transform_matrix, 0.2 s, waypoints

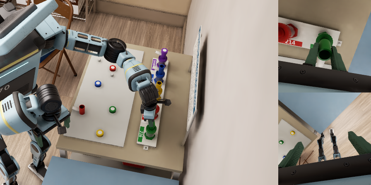R 495 -62 426, 0 0 -100, 0 -100 0, 110. L 595 428 137, 16 11 -98, 56 -83 0, 29. Base. Camera 1117 -453 1534, -38 53 -76, 73 68 11
right matrix: 1.000 0.000 0.000 0.495 0.000 -1.000 0.001 -0.062 0.000 -0.001 -1.000 0.426; gripper: 0.110
left matrix: 0.813 0.559 0.165 0.595 0.547 -0.829 0.115 0.428 0.201 -0.003 -0.980 0.137; gripper: 0.029
base: 0.000 0.000 0.000

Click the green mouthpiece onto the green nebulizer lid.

left matrix: 0.817 0.559 0.145 0.598 0.550 -0.829 0.099 0.430 0.175 -0.001 -0.985 0.135; gripper: 0.018
